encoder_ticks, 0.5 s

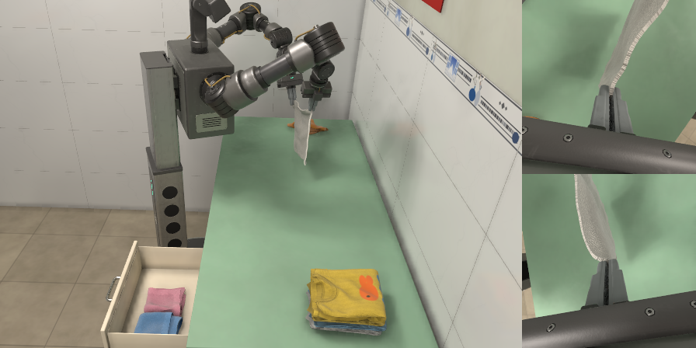R joints 131 29 -125 119 -40 22 -73, 472 -124 1106, 5 34 -94, 98 -21 -2, 2. L joints 109 31 -107 116 -50 11 -86, 486 87 1041, 4 -43 -90, -100 -9 0, 3. Torso joints 757. Base. Camera -310 -1638 1838, 30 79 -53, 94 -34 3
3541,2374,624,3408,1596,2294,1213,2,3286,2400,830,3365,1477,2168,1067,3,757,0,0,2048

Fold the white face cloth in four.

3493,2395,622,3397,1598,2299,1044,0,3357,2325,824,3349,1389,2245,1084,0,757,0,0,2048
